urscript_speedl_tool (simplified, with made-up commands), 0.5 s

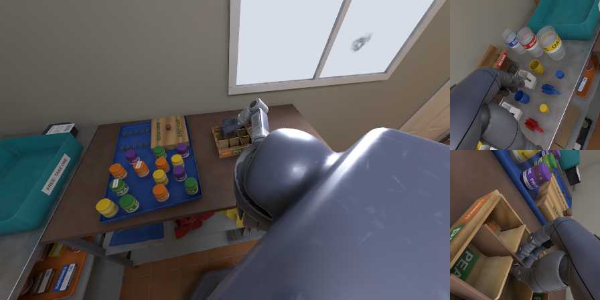R 14 602 658, -14 93 34, -97 -5 -26, 1, tips 15 39 125, 24 55 125, 6 55 125, -10 43 56, -22 41 51. L -528 315 -151, 0 100 0, 90 0 -43, 96, tips 15 12 123, 21 -106 124, 4 -106 125, -13 -107 122, -28 -104 102. Base. Head -56 47. Camera 662, 0 73 68, 100 0 0

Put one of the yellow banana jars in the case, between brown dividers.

right: speedl(in_tool([-0.005, 0.000, -0.013, 0.00, 0.00, 0.00]), a=5)
right: rq_move(136)
right: set_thumb([0.000, -0.048, 0.000])
right: set_index([0.001, 0.049, 0.000])
right: set_middle([0.000, 0.048, 0.000])
right: set_ring([0.000, -0.004, 0.011])
right: set_little([0.000, -0.003, 0.010])
left: speedl(in_tool([0.000, 0.000, 0.000, 0.00, 0.00, 0.00]), a=5)
left: rq_move(0)
left: set_thumb([0.000, 0.000, 0.000])
left: set_index([0.000, 0.000, 0.000])
left: set_middle([0.000, 0.000, 0.000])
left: set_ring([0.000, 0.000, 0.000])
left: set_little([0.000, 0.000, 0.000])
set_base([0.000, 0.000, 0.000])
set_head([0.00, 0.00])
